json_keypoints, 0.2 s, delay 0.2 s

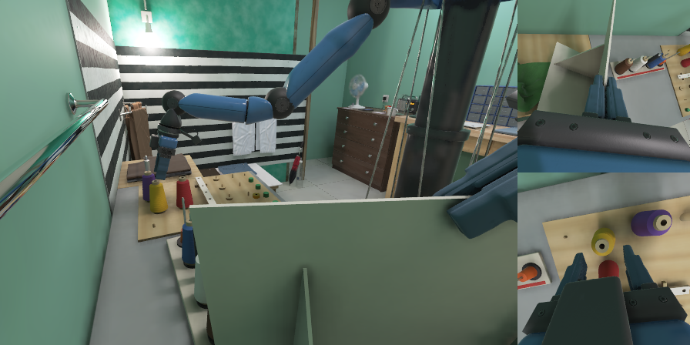R 566 -620 144, 27 -12 -95, -41 -91 0, 58. L 710 133 353, 41 -60 -69, -70 -69 18, 7. Base. Camera 937 132 443, -70 -62 -36, -67 74 2
{"right": {"points": [533.3, -605.5, 258.2, 581.8, -584.9, 143.5, 550.2, -655.9, 143.8]}, "left": {"points": [661.1, 205.1, 435.6, 700.9, 123.7, 355.7, 719.8, 142.3, 350.8]}, "base": [0.0, 0.0, 0.000]}

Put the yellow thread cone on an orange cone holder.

{"right": {"points": [545.4, -609.4, 220.1, 593.9, -588.7, 105.5, 562.3, -659.8, 105.7]}, "left": {"points": [660.7, 205.1, 436.5, 702.9, 126.2, 356.0, 717.0, 139.9, 352.4]}}
